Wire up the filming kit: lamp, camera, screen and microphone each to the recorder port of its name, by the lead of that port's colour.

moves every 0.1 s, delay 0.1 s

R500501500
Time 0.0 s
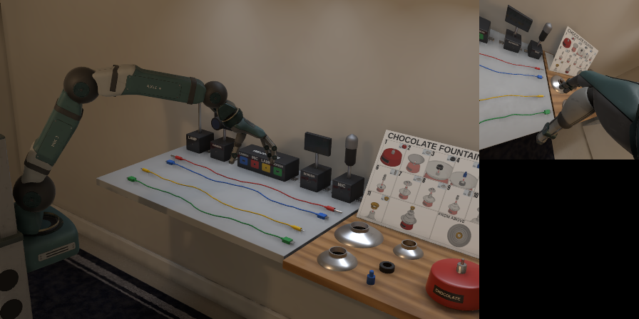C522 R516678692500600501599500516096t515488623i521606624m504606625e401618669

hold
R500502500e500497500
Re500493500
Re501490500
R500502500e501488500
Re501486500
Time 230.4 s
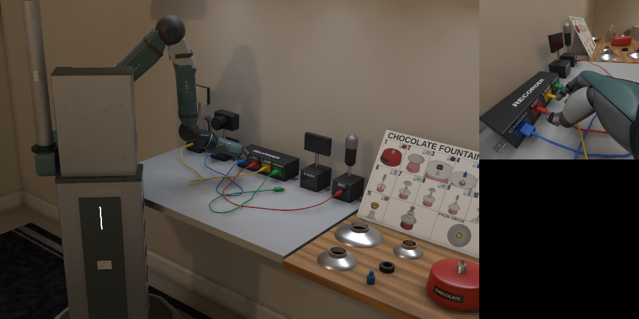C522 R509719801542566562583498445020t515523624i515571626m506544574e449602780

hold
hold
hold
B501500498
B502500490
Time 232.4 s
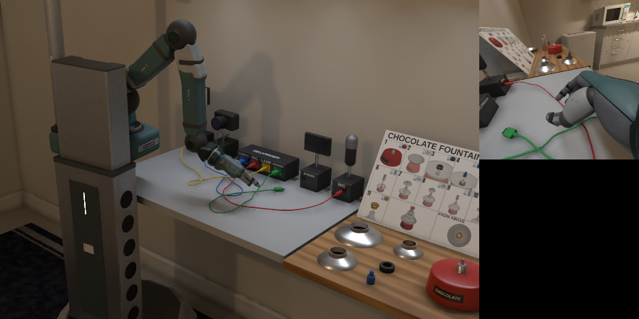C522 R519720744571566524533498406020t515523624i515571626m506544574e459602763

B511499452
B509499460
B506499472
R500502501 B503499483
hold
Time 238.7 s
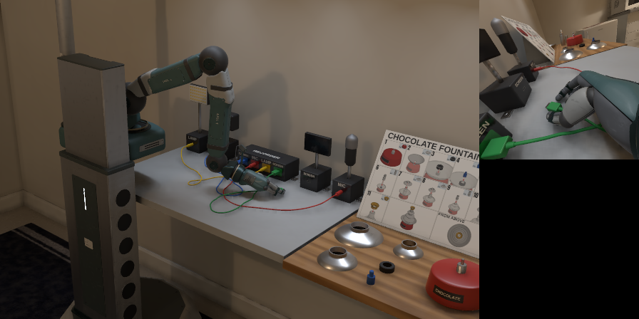C522 R542736768575553539546499411017t516524624i516569625m507544571e485625772

R498501510500498500500t499499501
R496501508i499501500m500500501
R495501504
R494502499
R494502497500501500500
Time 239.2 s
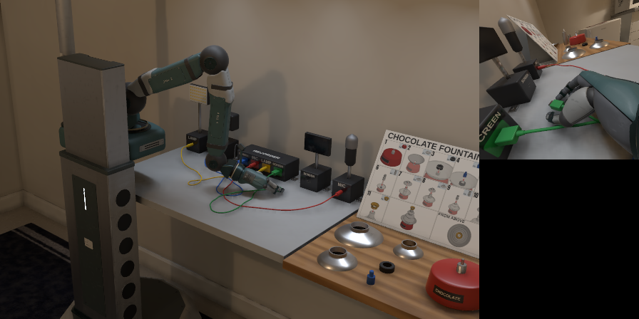C522 R540736771575553540548499412018t516524624i515570625m507544573e485625774

hold
hold
hold
R499502498
R498502497t498499499
hold
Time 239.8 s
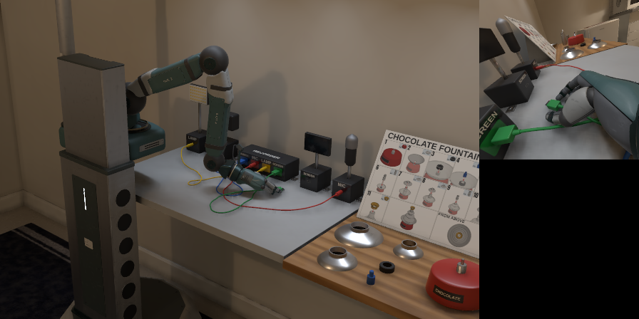C522 R539736770575553539547499412019t517523625i515570625m507544573e485625774

R499501499500500500500
R500501500
hold
Rt498503501i500497501m500500502
Rt499503501
Rt499503500i500496500
Rt499505500i500494500
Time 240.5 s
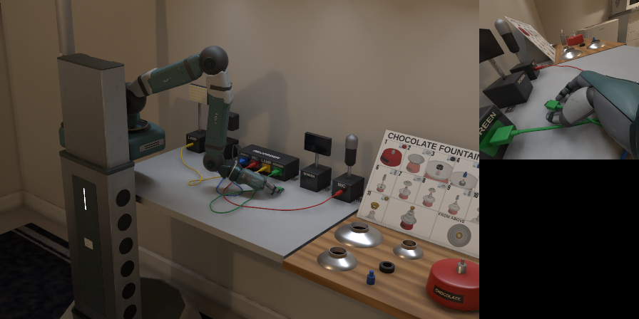C522 R538736769575553539547499412017t516524624i515568626m507543574e485625773

Rt499505500i500494500
Ri500494500
Rt499505500i501493500
Rt499501499i500497499
Rt499506498i501494497m500500499
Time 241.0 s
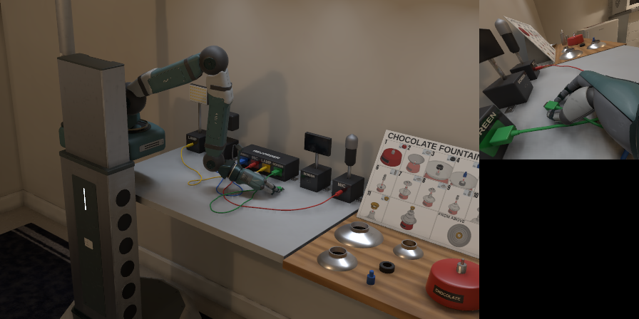C522 R538736769575553539547499412009t516528625i515562626m507544574e485625773

Rt500510497i502490496m500500497
Rt499508498i501493498
Rt500506499i501495499m500500497
Rm500500497
Rm500500497
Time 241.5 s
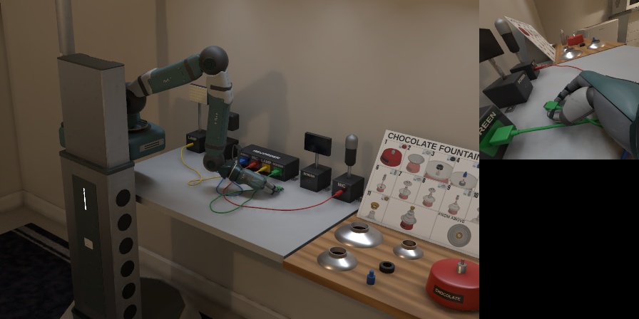C522 R538736769575553539547499412008t516529624i516560625m507544571e485625773

Rm500500497
R500500500
R501493501m500500497
R503485502
R508481505500498500500
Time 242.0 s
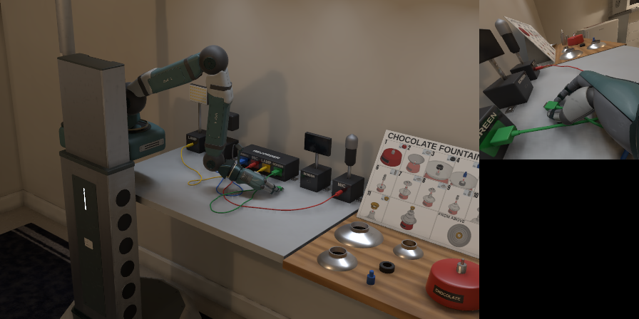C522 R539735770575553539547499412008t516529624i516561625m507544567e484624773

R513482509500497500500
R519487512500497500500
R521492513500496500500
R521496513500496500500
R520497512500497500500
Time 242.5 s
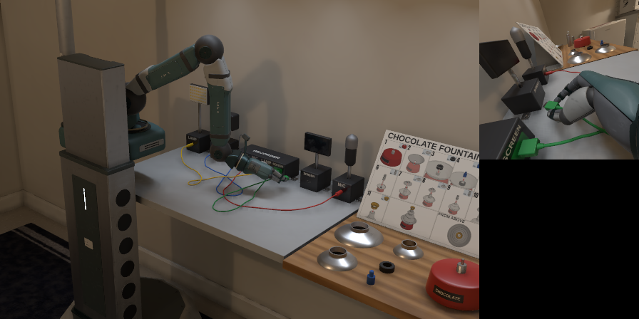C522 R546727774573553543551499414008t516529624i516561625m507544566e481616778

R516498511500497500500
R513499509
R509501504
R507501500
R505501498
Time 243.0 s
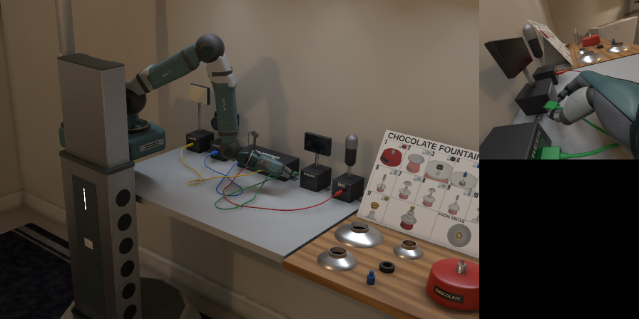C522 R553726779571553546555499416008t516529624i516561625m507544566e481616781

R505501497
R504501496
R504501496
hold
Rt502508498i500495498m500501499
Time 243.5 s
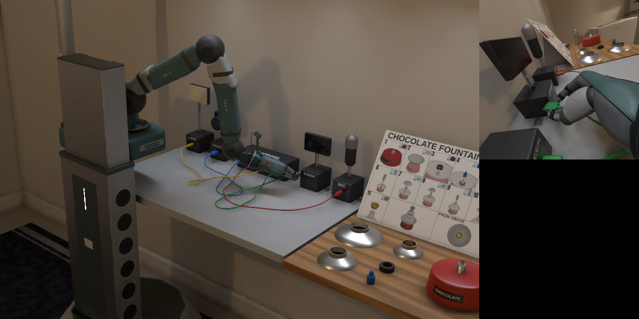C522 R555726778571553545554499416008t515529624i516560625m507544566e482617780

Rt503510498i500493498m500501498
Rt503511497i501492498
R500501499t504514496i502490497
R497501500t504519494i503485494
R493501501m500500499
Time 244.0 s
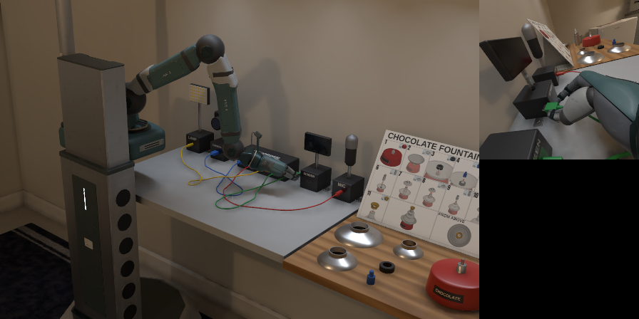C522 R556726778571553545554498416008t515529624i516559625m507545564e482617780

R489500496500501500500t502515495i501487495
R486498490500503500500t501509498i500492498
R485496485499503500500t501507498i501494498
R484496483499503500500i501493498
R484494481497503501500
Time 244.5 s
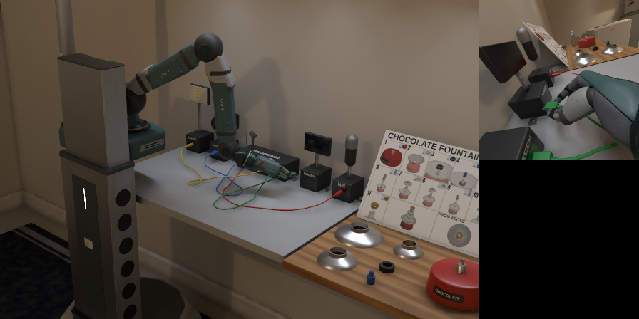C522 R550725774573553543552498415008t517530624i516560625m507545563e480615778

R483492479496503501500
R485493481496503501500
R489495486497502501500
R495498492
hold
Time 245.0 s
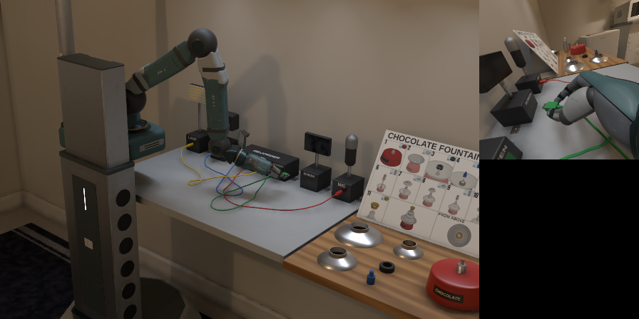C522 R543721765574557536548494412008t518530624i516560625m507545563e475610774

hold
R500501500500500500500
R499501499t499508498
R499501493501502499500i501492497
R498500485502504497500i501491497
R498499477503507495500
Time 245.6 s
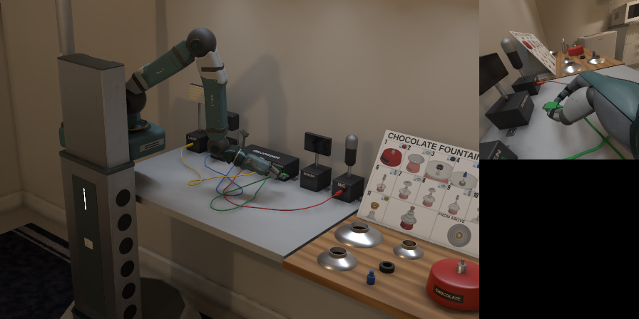C522 R542721762575556535546494411008t517530624i516560625m507545563e475610773

R497499472503508494500
R497500474503507495500
R498501480502505497500
R499500489501503498500
hold
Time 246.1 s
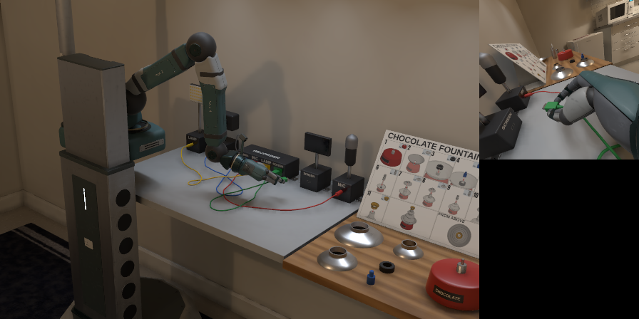C522 R542720751583549528535495407008t517530624i516560625m507545563e475612767

hold
hold
B499500503
B494500511
B486500524
R499501500 B477499537
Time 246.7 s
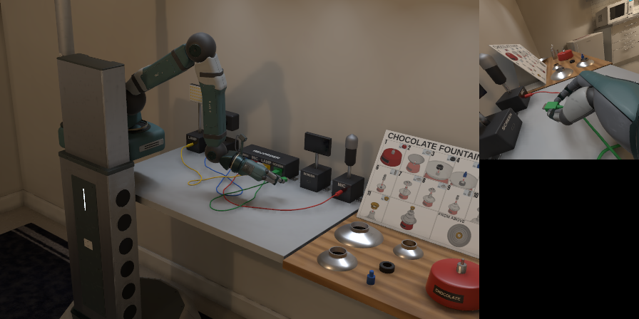C522 R541720752582548530537495407008t517530624i516560625m507545563e475613767

R499501500 B470499548
R500501501 B464498558
R500501501 B459498566
B455497574
B453497578
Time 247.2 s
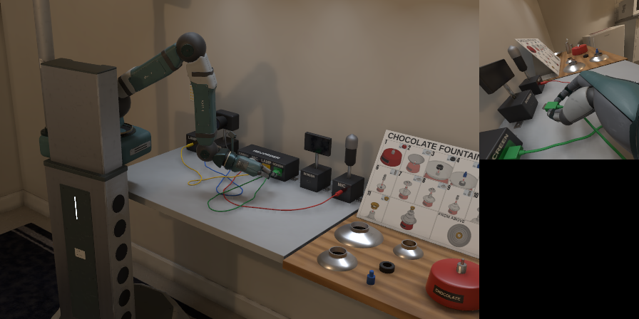C522 R534720766575548545554495416008t517530624i516560625m507545563e467613767

R500501501 B451496582
R500501501500500500500 B450496581
B451496580
B454497575
B458497569
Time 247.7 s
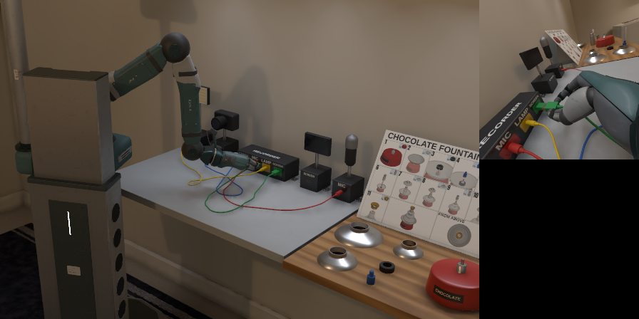C522 R518720784559548565576495435008t516530624i516560625m507545563e454613766

B462497561
B468498553
R501502500 B474498541
R501502500 B482499528
B490499516
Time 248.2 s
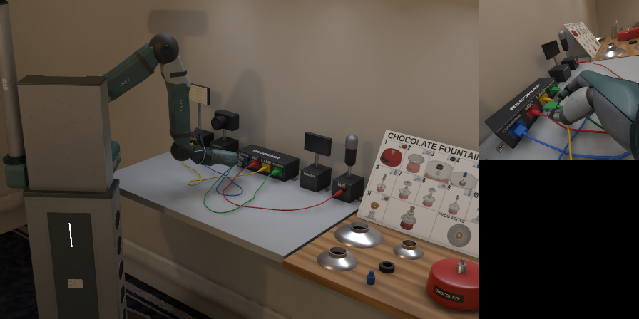C522 R506720792545548575587495451008t516530624i516560625m507545563e446613762

R500501499
hold
hold
hold
R508502495500502500500 B500500500
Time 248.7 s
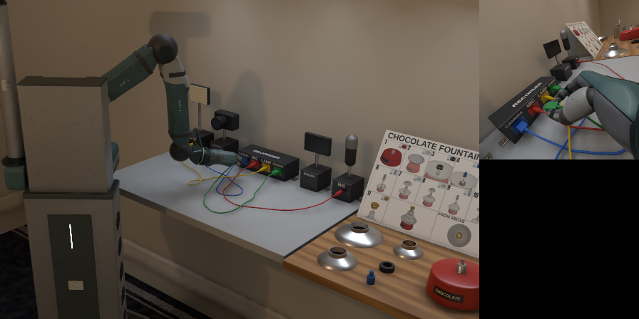C522 R505720792544548576588495452008t516530624i516560625m507545563e445613761

R519504489500504500500t501511497i502490497
R531506481501506501500
R540506475501508501500
R546506471501508501500t501512497i502488496
R548507469500508501500t501515496i502486495
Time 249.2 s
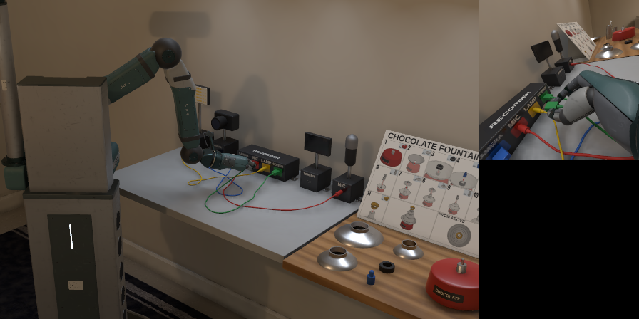C522 R519722784550548572583496444007t517530624i516560625m507545563e448615757

R548507468500508501500t501517495i502483494
R548507468501508501500t502520493i503481492
R548507468501508501500t502522492i504478491
R548508468501507501500t502524491i504476490
R547509471501506501500
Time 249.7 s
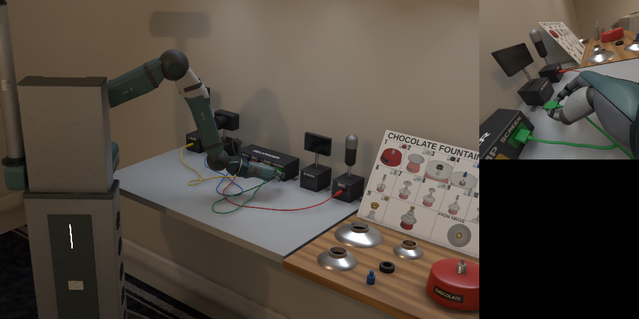C522 R544725770558548566575499434006t517531624i518560625m507545563e454623749

R544509477500505501500
R532510490500502501500t504524491i500476489
R519510501
R509507505
R503503502t504518494i503484494
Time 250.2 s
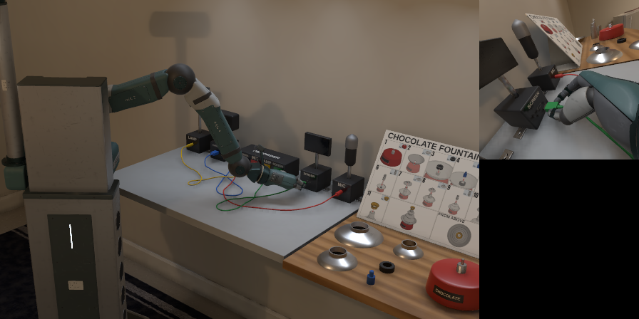C522 R561730764561548563572501431006t516531624i516559625m507545563e459633745

Rt503511497i502491497
hold
R500501500
Rt500510497i501489497
R501502501499499498500
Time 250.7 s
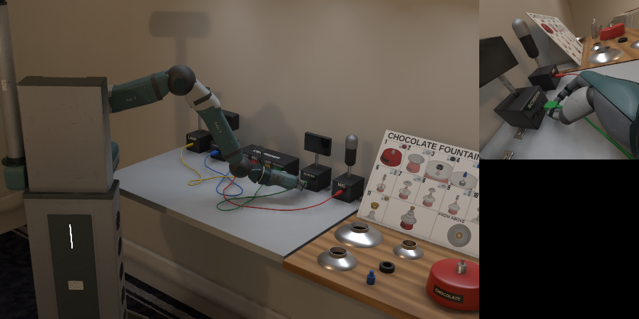C522 R561730764561548563572501431007t519530624i516560625m507545563e460634745

R502502503498499496500
R503502504497498495500
R503502504497498495500
R501502503498499496500
R500502502499499498500
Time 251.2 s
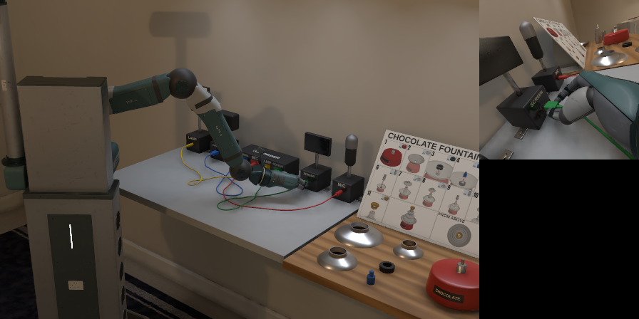C522 R562730766562547563573493433007t518531624i515560626m507545563e461637746

hold
Rt499510497i502489496
hold
R501501500
R502501500499500498500t499512497i502488496
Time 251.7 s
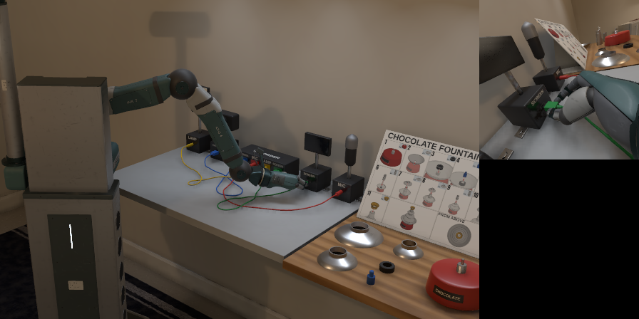C522 R562730766562546563574492433007t518530624i516560625m507545563e461638746

R502501501498499498500
R503501503
R503500504
R503501503
R503501503t501515495i502486495
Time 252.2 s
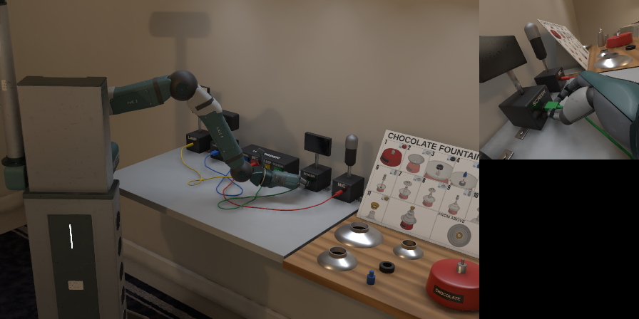C522 R563730767563546563574489434007t516530624i516560625m507545563e461639747

Rt502518494i503483494
Rt503520493i504480492
Rt503522492i504477491
Rt504525491i504475489
Rt502526490i502472487
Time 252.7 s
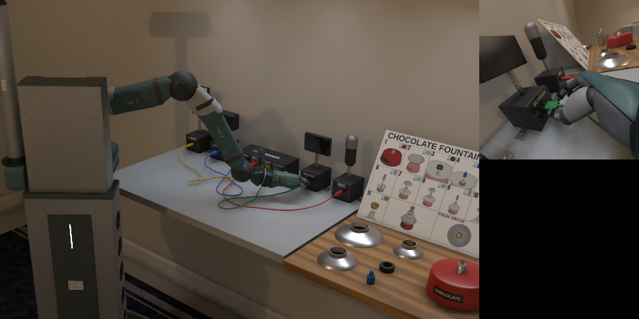C522 R564730767563546563574489434006t516532624i519560626m507545563e461639747

hold
hold
hold
hold
hold
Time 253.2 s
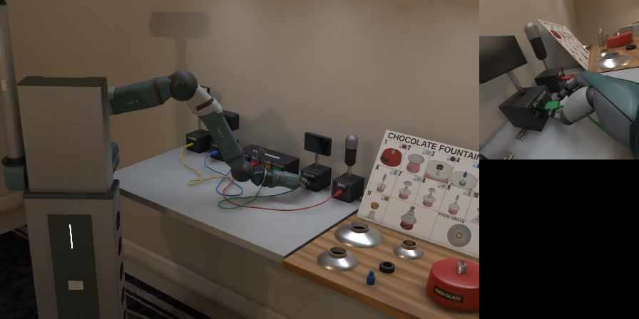C522 R564730767563546563574489434006t514532624i517560625m507545563e461639747

hold
hold
hold
hold
hold
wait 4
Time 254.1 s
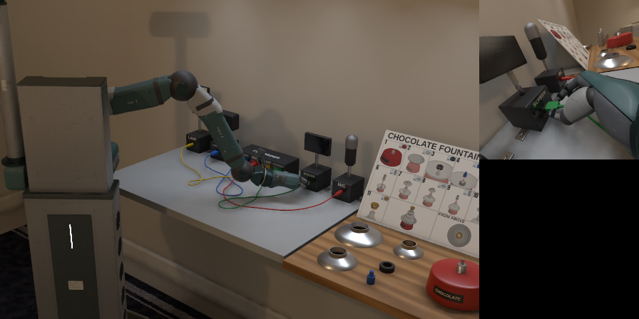C522 R564730767563546563574489434006t514531624i517560625m507545563e461639747

hold
hold
Rt506526489
hold
hold
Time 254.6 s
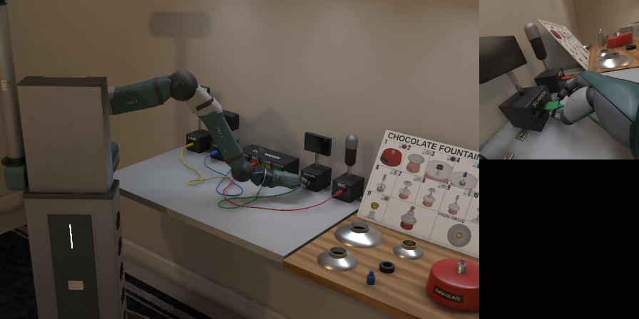C522 R564730767563546563574489434006t513532624i517560625m507545563e461639747

hold
hold
hold
hold
hold
hold
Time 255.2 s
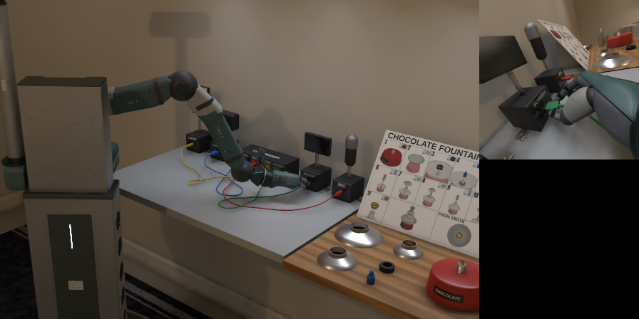C522 R564730767563546563574489434006t514532623i517560625m507545563e461639747

hold
hold
hold
hold
hold
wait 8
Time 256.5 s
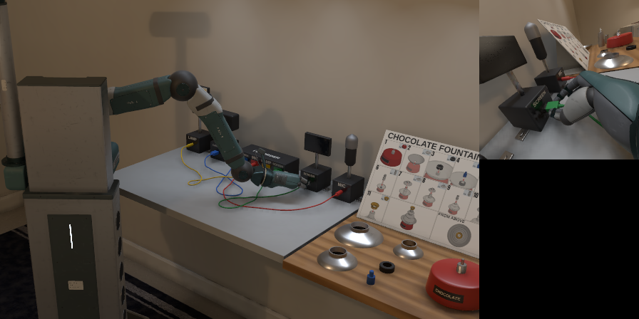C522 R564730767563546563574489434006t515532623i517560625m507545563e461639747

hold
hold
hold
hold
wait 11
R500502505502500502500
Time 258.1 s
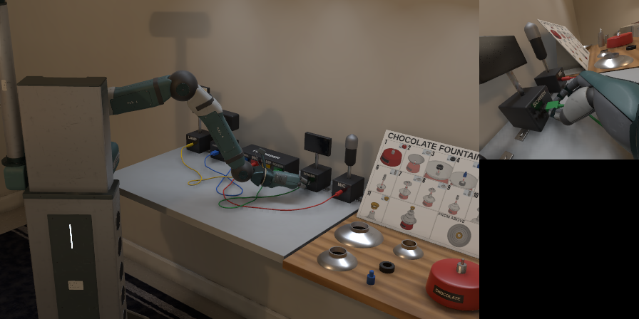C522 R564730767563546563574489434006t515532623i517560625m507545563e461639747

R500502506503500503500t503527489i504470485
R501501506503501504500t504528489
R501501504503501504500
hold
R501501503501500501500
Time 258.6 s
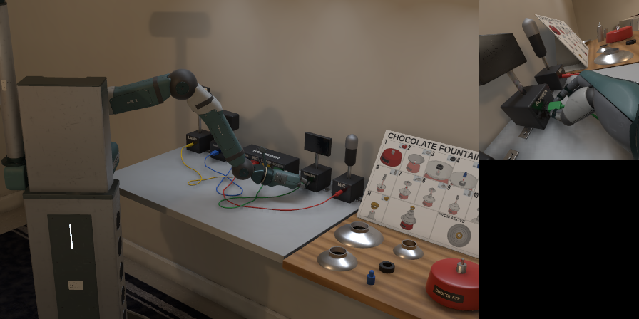C522 R563730768561547564574496433005t512532623i517560625m507545563e461638747

R502501502
hold
hold
Rt509528489
hold
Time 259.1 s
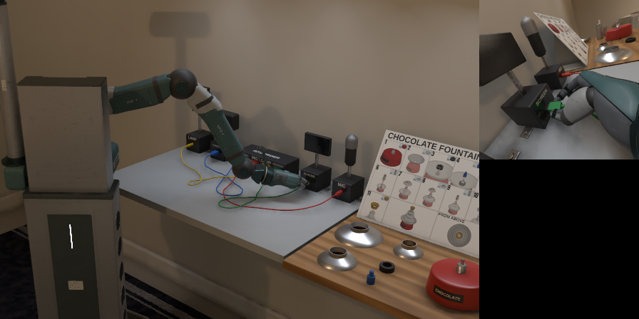C522 R564730768561547564574497433005t511532623i517560625m507545563e461638747

hold
hold
hold
hold
hold
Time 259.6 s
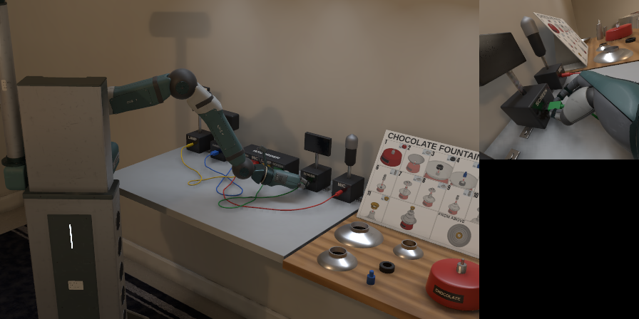C522 R564730768561547564574497433006t513532623i517560625m507545563e461638747

hold
hold
hold
hold
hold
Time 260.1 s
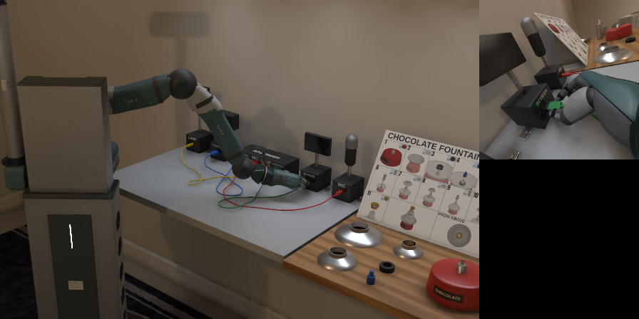C522 R564730768561547564574497433006t514532623i517560625m507545563e461638747

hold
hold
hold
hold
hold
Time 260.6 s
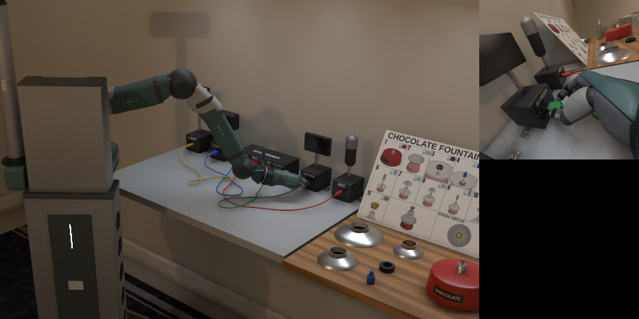C522 R564730768561547564574497433006t514532623i517560625m507545563e461638747

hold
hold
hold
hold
Rt504529488
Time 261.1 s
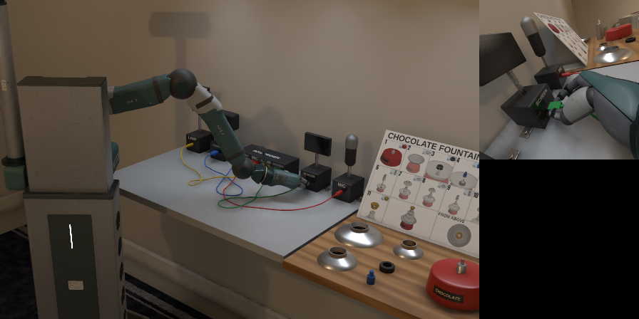C522 R563730768561547564574497433006t515532624i517560625m507545563e461638747

R501501501t503527490i504473488
R500501499t503525491i504475489
R499501497500500500500t504523492i504476490
R498501496500501500500t504521493i504478491
R498500496t502514496i502485495
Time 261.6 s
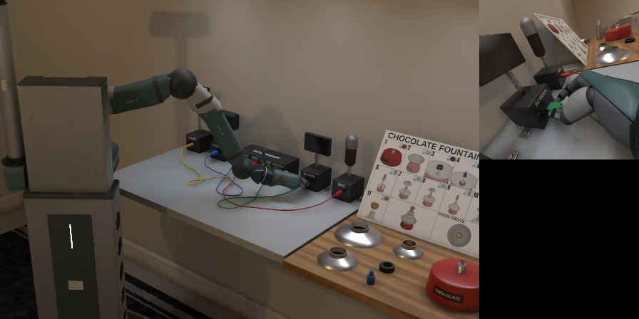C522 R563730768561547564574497432006t514531624i516559625m507545563e461638747

Rt502509498i500490497
R499501499t503509498
Ri500490497
hold
hold
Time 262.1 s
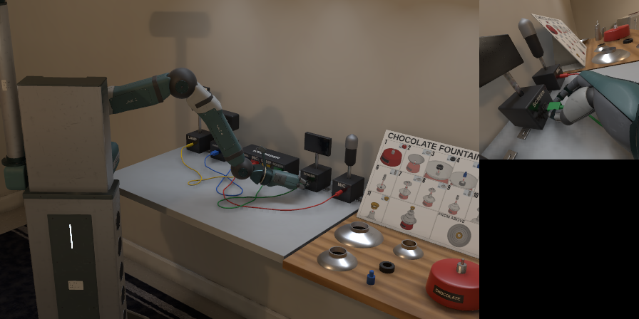C522 R563730767561547564573497432007t514530624i516560626m507545563e461637747

hold
hold
hold
hold
hold
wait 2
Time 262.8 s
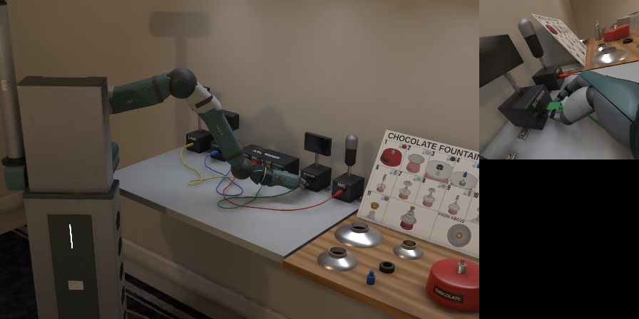C522 R563730767561547564573497432007t514530624i516560626m507545563e461637747

hold
hold
hold
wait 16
Rt500510498
hold
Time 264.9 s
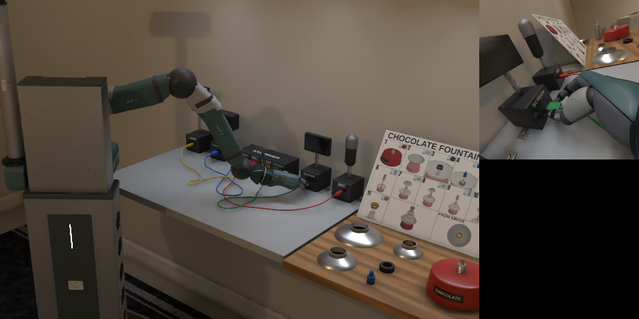C522 R563730767561547564573497432007t514530624i516560626m507545563e461637747

hold
hold
hold
hold
hold
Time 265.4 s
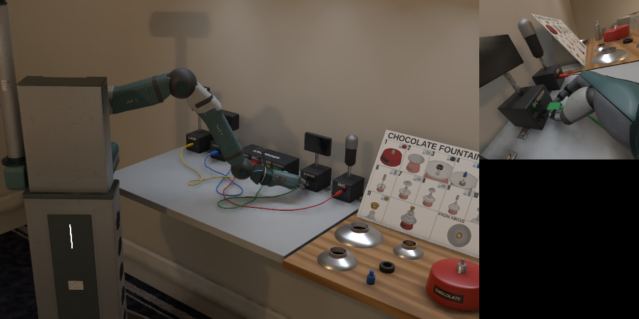C522 R563730767561547564573497432007t513530625i516560626m507545563e461637747

R501501500501500502500
R501501500502501503500
R502500500503502505500
R502500500504502506500
R502499500503502506500
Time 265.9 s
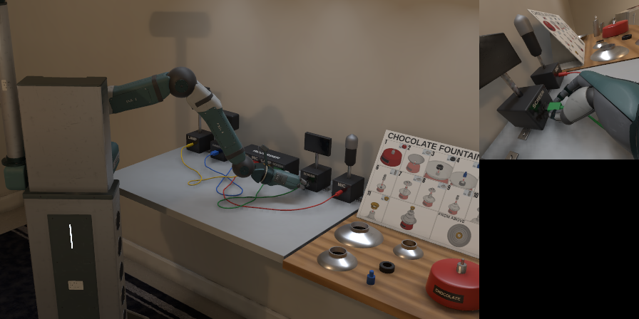C522 R563730767560548564572503431007t513530625i516560626m507545563e460636747

R501499500502501504500
R501500499501501502500
Rt503510498
hold
hold
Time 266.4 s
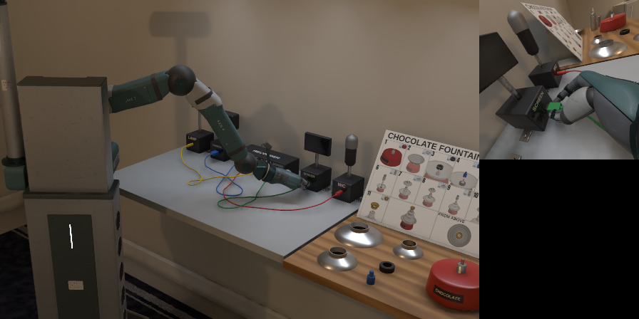C522 R564730767558549565571509430008t513530625i516560626m507545563e460635746

hold
hold
hold
hold
hold
hold
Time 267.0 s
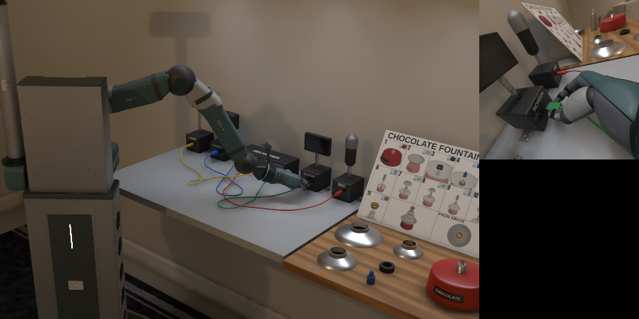C522 R564730767558549565571509430008t514530625i516560626m507545563e460635746

hold
hold
Rt500510497
hold
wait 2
R501501503
